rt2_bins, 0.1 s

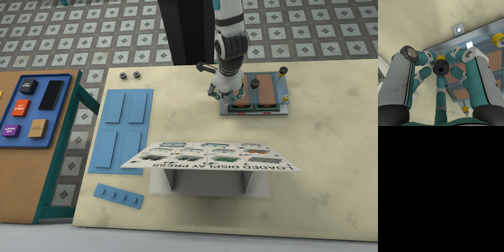R 528 170 83, 0 1 -100, -22 98 1, 38, tips 0 -27 146, 25 -8 146, 16 21 146, -16 22 146, -25 -8 146. Base. Camera 930 109 739, -39 -10 -92, -3 99 -10

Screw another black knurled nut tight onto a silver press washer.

0 128 128 128 129 128 167 194 128 128 128 128 128 128 128 128 128 128 128 128 128 128 128 128 128 128
